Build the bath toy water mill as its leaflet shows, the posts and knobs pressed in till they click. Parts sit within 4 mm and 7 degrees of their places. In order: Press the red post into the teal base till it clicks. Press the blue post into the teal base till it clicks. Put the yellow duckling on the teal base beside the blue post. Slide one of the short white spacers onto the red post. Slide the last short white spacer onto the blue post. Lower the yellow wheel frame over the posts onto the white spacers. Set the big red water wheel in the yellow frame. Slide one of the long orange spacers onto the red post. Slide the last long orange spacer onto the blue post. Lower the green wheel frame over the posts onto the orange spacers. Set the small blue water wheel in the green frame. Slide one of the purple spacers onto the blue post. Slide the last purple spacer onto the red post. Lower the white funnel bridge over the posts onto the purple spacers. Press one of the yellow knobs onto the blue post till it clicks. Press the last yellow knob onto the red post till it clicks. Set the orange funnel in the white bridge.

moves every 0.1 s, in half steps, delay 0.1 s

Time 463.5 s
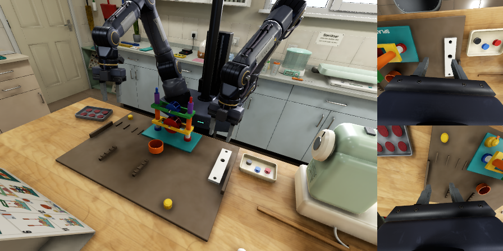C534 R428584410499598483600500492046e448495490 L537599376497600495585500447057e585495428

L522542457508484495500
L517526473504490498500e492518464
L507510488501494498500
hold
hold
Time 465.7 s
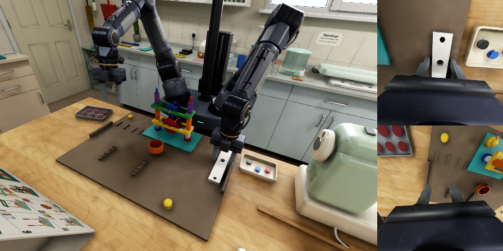C534 R428584410499598483600500492046e448495490 L541618367501600500591500458045e576504410

L501500503500500500490
L501500503500500500490
L501500503500500500490
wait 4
R507516519504502500496 L499474502500502500500
R515538540510504499500 L496448502500504500500
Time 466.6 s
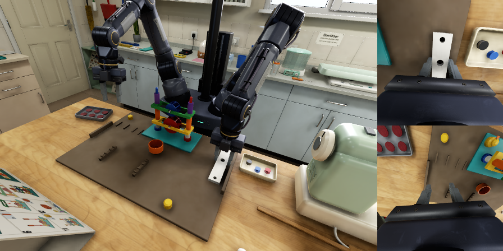C534 R428584410499599483600500491046e448495490 L541618368501600500591500458039e576503410

R524558564513506498500 L486430510499514502500
R528570576515508498500 L476424520500524500500
R529574579515508498500 L467420527500532500500
R526568572515506498500 L464418527500536500500
R520550555511506497500 L463416529500536500500
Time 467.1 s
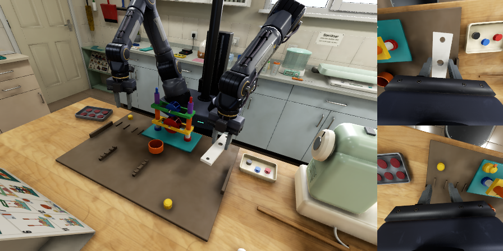C534 R434601427500600496599500485042e448495491 L536599372500600500581500441039e580498419

R513532536507504500500 L463416529500536500500
R506516520 L462416531500538500500
L464418532500538500500
R502498501 L465422530500536500500
L462422531500538500500
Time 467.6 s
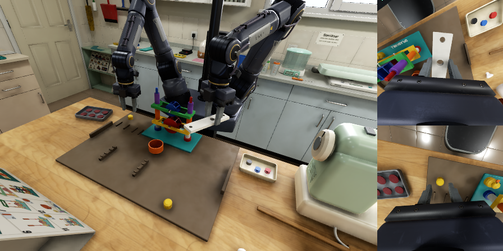C534 R436607434500600500599500483042e448495490 L525576380500600499554499416039e583495428

L462430531500538500500
L463442529501536498500
L463454529500536500500
L462466531500538500500
L464478532500538500500
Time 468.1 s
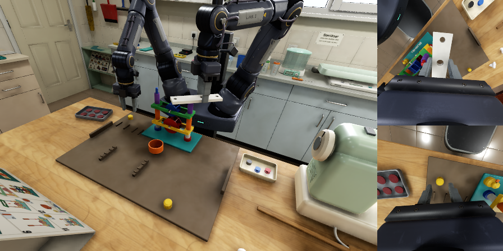C534 R437607434500600500599500483042e448495490 L515562387500600499522499402039e581495428

L462484531502538501500
L465490530502536501500
L463490529500536500500
L463490529500536500500
L465490530500538500500
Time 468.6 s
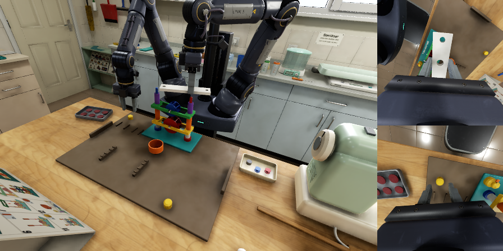C534 R436607434500600500599500483042e448495490 L506559394501600500492500400039e577495426

L464492532500538500500
L466492528499536502500
L470500526499530502500
L477512521500524500500
L487522513500514500500
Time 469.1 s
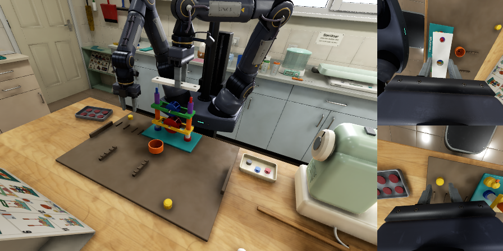C534 R436607434500600500599500483042e448495490 L496558401500600499461500408039e572496424

L495528504
L502520501
hold
hold
hold
hold
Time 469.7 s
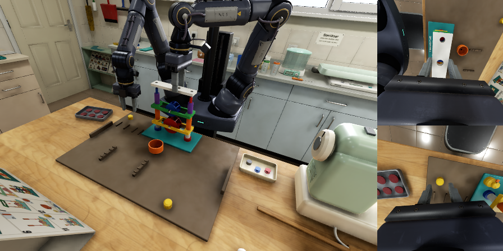C534 R436607434500600500599500483042e448495490 L495563402500600499457500409039e570496423

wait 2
L501506503
L501514503
L501516503
L501512503
L503510502
L502510501
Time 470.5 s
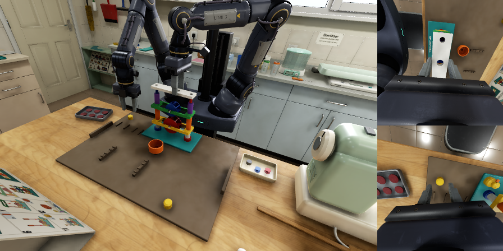C534 R436607434500600500599500483042e448495490 L495566402500600499458500409039e570496422

L502506501
hold
hold
R502516501 L502508501
R501532503 L502518501
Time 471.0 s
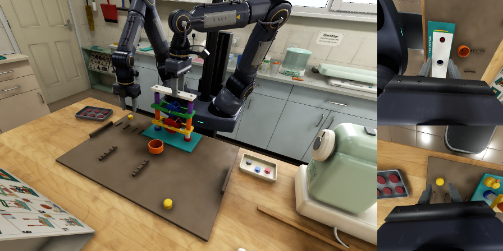C534 R436607434500600500599500483042e448495490 L495567402500600499458500409039e570496422

R501544503 L502520501
R502542501 L501514503
R502534501 L502508504
R501522503
R501510503
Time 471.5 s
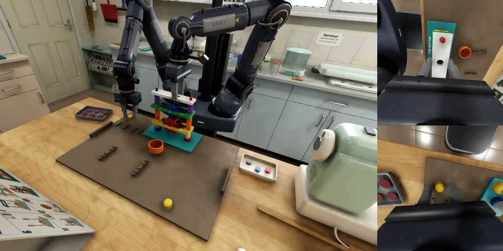C534 R436617434500600500599500483042e446497482 L495571402500600499458500409039e569497421

hold
hold
R502498501500500500460 L502500501500502500512
R502498501500500500460
R502498501500500500460 L502500501500500500500
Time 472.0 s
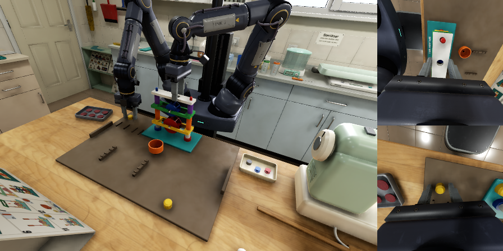C534 R436618434500600500599500483042e446498481 L495571402500600499457500410039e569497421

hold
R502498501500500500473
hold
hold
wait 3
R502474501 L502472501
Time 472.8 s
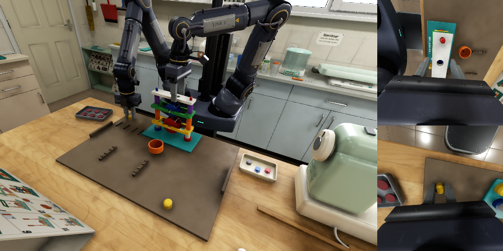C534 R436618434500600500599500483023e446498481 L495572402500600499457500410051e569497421

R504446498 L500448496500498500490
R513418494 L501440484501494503500
R526404488 L502450463502490504500
R539404479 L501482437504482505500
R550410472 L499516417503476507500
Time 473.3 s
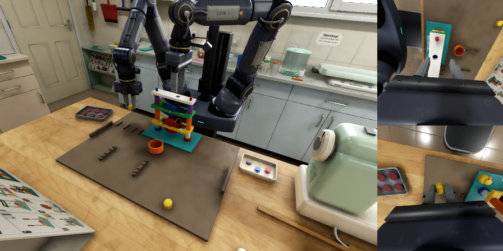C534 R440600432500600500599500483023e449494492 L495560396498600501462500407042e570496422

R558414468501500498500 L498538405502472508500
R563416466 L498542400501472510500
R564416465 L499544398501470510500
R564418465 L499542398501470510500
R563420466 L498542400498472511500
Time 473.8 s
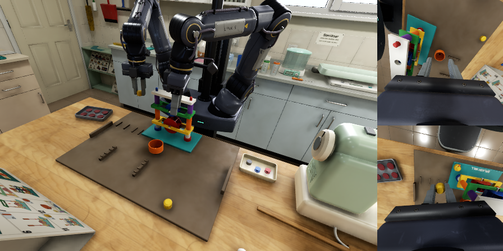C534 R455578423500600500599500483023e452493497 L494570371491600502487501401041e566502412

R563418466 L498544397498472511500
R561420467 L498542400498472511500
R557426469 L497542399498470511500
R546448475 L497542399498470511500
R535472482 L498544400498472511500
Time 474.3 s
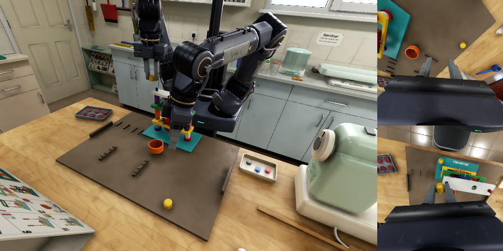C534 R471557414500600500599500483023e456492490 L494583341481598497515500401041e560514398

R520500491 L498550405496472510500
R508518498 L497558414496474507500
R502518501 L498570438497482505500
L498580461497490505500
L501568484
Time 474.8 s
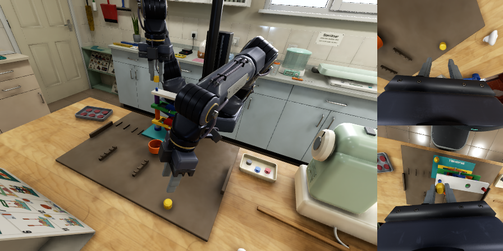C534 R474559412500600501599500483023e457492488 L494598322477597492533500406041e555526389

L499548497499498502500
L499520502
hold
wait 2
L501498503
hold
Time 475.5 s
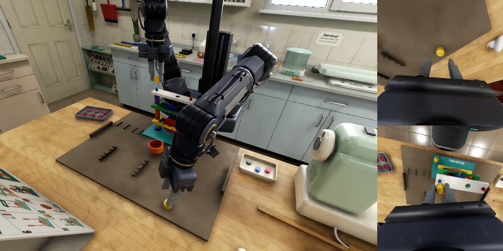C534 R474559412500600501599500483023e457492488 L493607321476597491534500406041e555530386

hold
hold
hold
R501500503
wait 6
R501512503
R500526504
R498530503
R499524502
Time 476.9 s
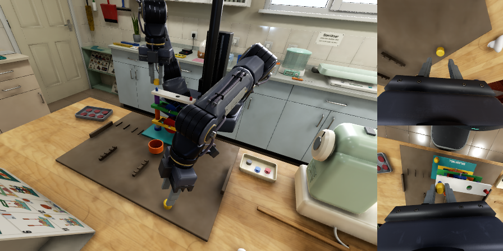C534 R474563412500600501599500483023e456492488 L493607321476597491534500406041e555530386

R501520503
R501514503
R501508503
R501506503 L499498502
hold
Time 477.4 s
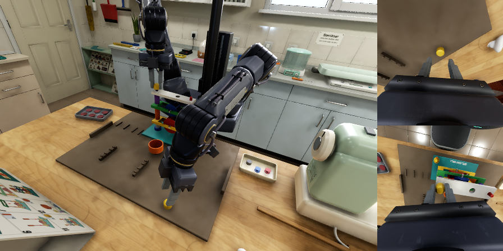C534 R474567412500600500599500483023e456493487 L493607321476597491534500406041e554530386

hold
R501506503
R501514503
R501518503
R501518503
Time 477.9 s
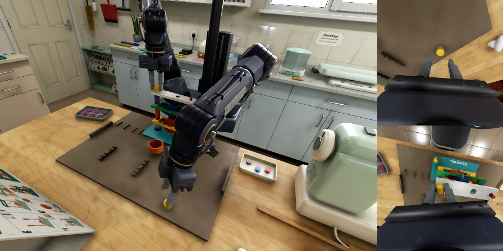C534 R474568412500600500599500483023e456493487 L493606321476597491534500406041e554530386

R501520503
R501516503
R500506504 L501498503
R500498504
R500494504
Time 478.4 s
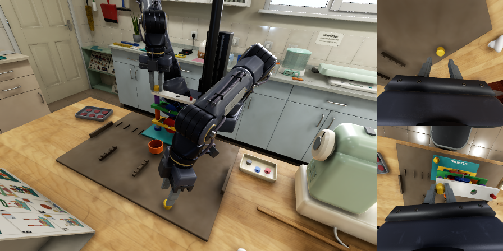C534 R473569412500600500599500483023e456493487 L493607321476597491534500406041e554530386

R502488504
hold
R501490503
hold
hold
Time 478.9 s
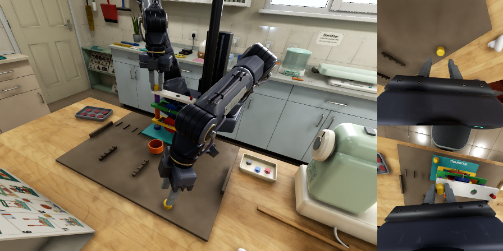C534 R474568412500600501599500483023e456493487 L493606321476597491534500406041e554530386

hold
R502498501 L501516503
R502500501 L501532503
R502502501 L502542501
L502542501
L502536501
